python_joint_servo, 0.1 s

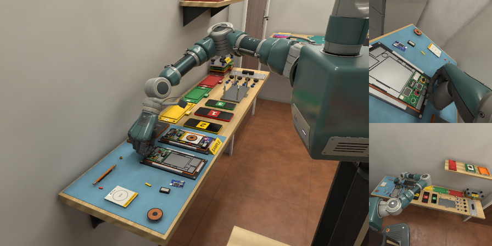R joints 96 52 -116 102 110 -35 -34, 519 -107 815, 1 0 -100, 34 94 0, 0, tips 18 41 106, 19 50 107, 7 44 66, -10 42 59, -22 41 53. Torso joints 616. Base. Camera 332 595 1325, 8 -87 -48, -100 -9 0
arm.servo_j([1.673, 0.902, -2.025, 1.776, 1.921, -0.604, -0.600])
arm.gripper.move(0.000)
arm.move_thumb(0.018, 0.041, 0.106)
arm.move_index(0.019, 0.050, 0.107)
arm.move_middle(0.007, 0.044, 0.066)
arm.move_ring(-0.010, 0.042, 0.059)
arm.move_little(-0.022, 0.041, 0.053)
torso.move(0.616)
base.move(0.000, 0.000, 0.000)

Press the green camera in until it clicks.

arm.servo_j([1.671, 0.902, -2.023, 1.777, 1.921, -0.605, -0.600])
arm.move_thumb(0.021, 0.059, 0.093)
arm.move_index(0.024, 0.034, 0.095)
arm.move_middle(0.007, 0.044, 0.065)
arm.move_ring(-0.010, 0.042, 0.058)
arm.move_little(-0.021, 0.041, 0.053)
